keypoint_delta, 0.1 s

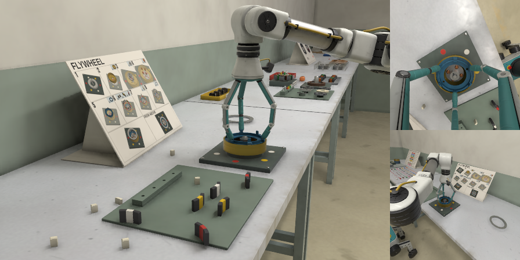R 136 293 1047, 0 100 0, 11 0 -99, 88, tips 0 -50 199, 44 25 199, -44 25 199. Base. Camera 356, 0 26 96, 100 0 0

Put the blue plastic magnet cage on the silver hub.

R500504500501499486497499516t500507500i491494499m510494499 B500500500
